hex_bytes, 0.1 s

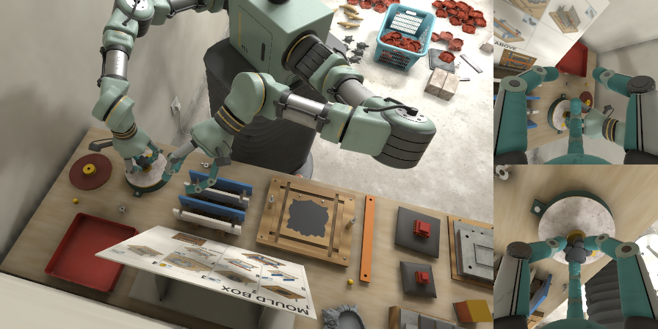R -287 784 461, 0 100 0, 21 0 98, 27, tips 0 -22 145, 18 9 144, -20 10 145. L -131 588 310, -66 57 -48, -46 -82 -34, 52, tips 0 34 146, 29 -17 147, -29 -17 147. Base. Camera 856, 2 86 50, 100 -3 0

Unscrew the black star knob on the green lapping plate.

8038048008037F7548E90800800800800800800800800800800800800800800800A25800800800800800800800800800800800800
